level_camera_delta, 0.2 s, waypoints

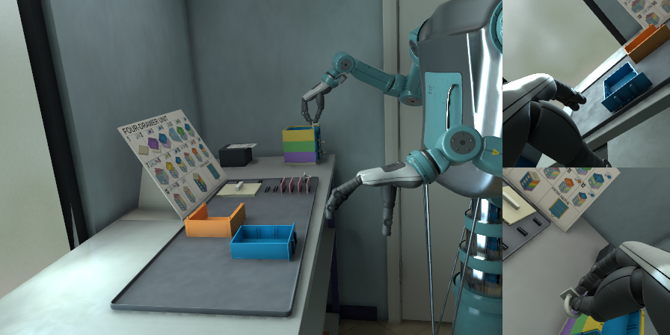R 205 202 1461, -3 100 1, -97 -3 25, 0, tips 15 41 124, 21 54 125, 4 53 125. L 179 302 738, -42 91 1, 91 42 -2, 96, tips 15 12 123, 21 -106 124, 4 -106 125. Base. Camera 1184, -2 23 97, 100 9 0

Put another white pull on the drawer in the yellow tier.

R523494546500502500500t500516494i499489496m501493497 L500500500500500500500 B500500500
